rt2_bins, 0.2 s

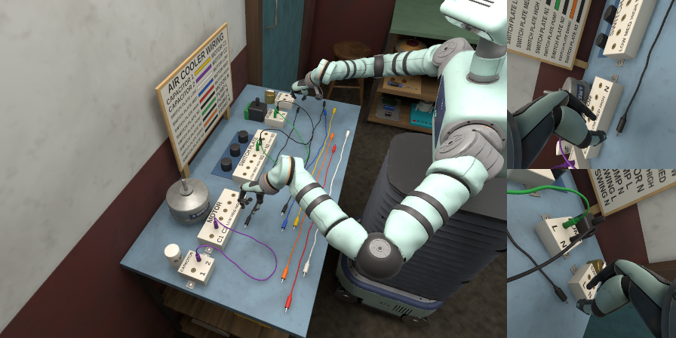R 582 -239 832, 0 -38 -93, 100 1 0, 12, tips 13 22 105, 13 57 106, 5 36 62. L 573 365 832, 7 37 -93, -98 18 0, 12, tips 13 -22 105, 13 -57 106, 5 -36 62. Base. Camera 355 848 1581, 26 -63 -74, -93 -36 -2

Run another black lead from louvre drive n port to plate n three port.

0 128 128 126 124 128 129 217 128 128 128 128 128 128 128 128 128 128 128 126 133 126 129 215 128 128 128 128 128 128 128 128 128 128 128 128
